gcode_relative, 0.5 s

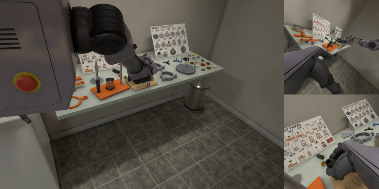R 665 -430 871, 40 71 -57, 87 -50 -1, 17, tips 15 28 124, 22 60 125, 5 61 125, -11 40 66, -27 37 59. L 226 74 951, -33 -84 -44, -94 34 6, 96, tips 15 12 123, 26 -105 124, 5 -106 125, -11 -40 66, -27 -37 60. Base. Camera -435 -183 1479, 77 -25 -58, -26 -96 6

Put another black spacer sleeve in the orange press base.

T1 G91 G1 X-0.4 Y0.7 Z45.1 A-0.1 B-0.2 C0.7 S1.2
T1 M100 (thumb) 0.0 2.5 -0.9
T1 M100 (index) -0.5 -2.1 -0.1
T1 M100 (middle) 0.0 -1.6 -0.5
T1 M100 (ring) -0.1 0.1 -4.1
T1 M100 (little) -0.1 0.0 -2.6
